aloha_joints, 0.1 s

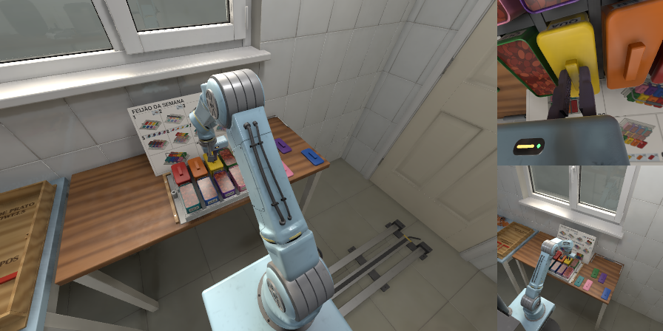R joints -1 39 2 94 -16 55 -12, 608 17 89, -1 0 -100, 1 100 0, 13. Torso joints 471. Base. Camera 12 148 660, 61 -32 -72, -46 -89 0
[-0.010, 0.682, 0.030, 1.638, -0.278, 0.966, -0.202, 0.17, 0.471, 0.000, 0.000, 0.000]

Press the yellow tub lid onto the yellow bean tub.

[-0.010, 0.679, 0.029, 1.640, -0.278, 0.965, -0.201, 0.00, 0.471, 0.000, 0.000, 0.000]
